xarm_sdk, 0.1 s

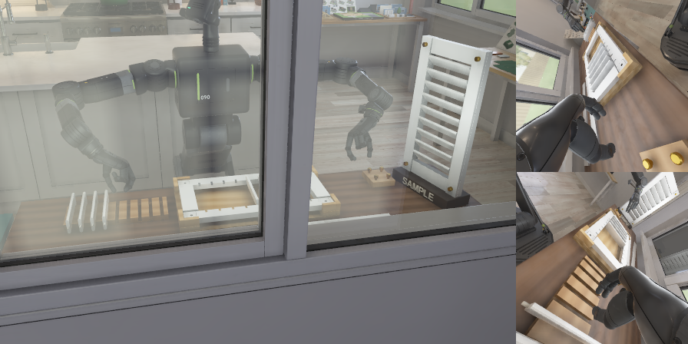R 448 -395 881, 21 1 -98, 5 100 2, 22, tips 15 28 124, 24 65 125, 6 66 125, -10 40 66, -21 39 60. L 462 458 907, 42 5 -91, -12 99 0, 53, tips 15 -13 124, 24 -81 126, 6 -81 125, -10 -40 66, -22 -39 59. Base. Camera 1936 -357 1653, -86 25 -45, 27 96 1
right.set_servo_cartesian([448.3, -395.2, 880.6, 178.7, 12.2, 176.8])
right.set_gripper_position(197)
right.move_thumb(14.7, 28.5, 124.0)
right.move_index(23.6, 65.5, 125.2)
right.move_middle(6.3, 66.0, 124.6)
right.move_ring(-9.9, 40.0, 66.2)
right.move_little(-21.1, 39.1, 59.6)
left.set_servo_cartesian([462.4, 457.7, 906.8, -179.8, 24.8, -172.9])
left.set_gripper_position(470)
left.move_thumb(14.8, -12.8, 124.2)
left.move_index(23.7, -80.5, 125.5)
left.move_middle(6.2, -81.4, 125.2)
left.move_ring(-9.8, -40.0, 66.4)
left.move_little(-21.6, -39.2, 59.1)
base.move(0.0, 0.0, 0.0)

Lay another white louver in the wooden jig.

right.set_servo_cartesian([445.5, -440.3, 872.0, 180.1, 12.1, 177.1])
right.set_gripper_position(199)
right.move_thumb(14.9, 28.8, 124.0)
right.move_index(23.6, 64.9, 125.2)
right.move_middle(6.2, 66.0, 124.6)
right.move_ring(-10.0, 40.0, 66.4)
right.move_little(-20.7, 39.1, 59.6)
left.set_servo_cartesian([462.3, 457.8, 906.8, -179.9, 24.7, -172.9])
left.set_gripper_position(474)
left.move_thumb(14.6, -13.1, 124.2)
left.move_index(23.7, -80.4, 125.5)
left.move_middle(6.2, -81.2, 125.7)
left.move_ring(-9.9, -39.4, 65.8)
left.move_little(-21.1, -39.4, 58.7)
base.move(0.1, 0.0, 0.0)
